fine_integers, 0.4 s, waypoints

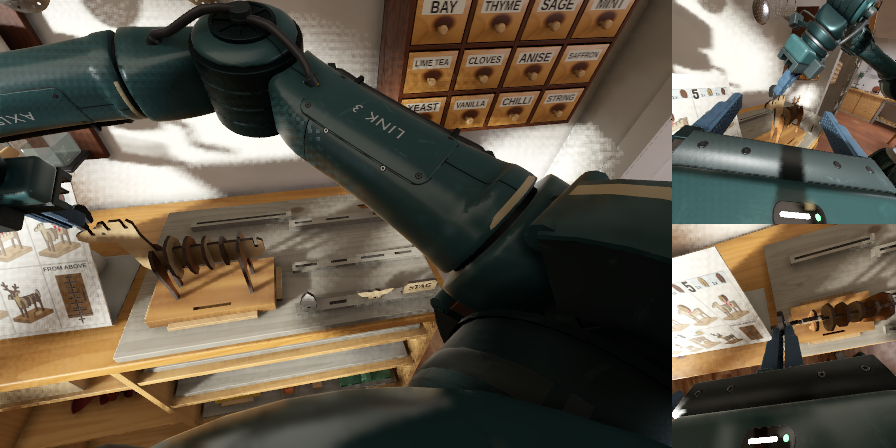R 563 48 268, 40 -24 -88, -50 -86 1, 5. L 539 213 279, 12 -99 10, -99 -12 1, 110. Base. Head -40 44. Camera 93 -53 541, 56 -46 -69, -64 -77 0
56257,4780,26808,28269,-7581,6973,473,53877,21302,27910,12160,-10757,13417,11000,0,0,0,-6936,7611

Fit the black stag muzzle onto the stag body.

56159,4857,25140,28267,-7576,6972,0,53872,21379,27870,12307,-10803,13460,11000,-21,-4,-6,-6932,7613
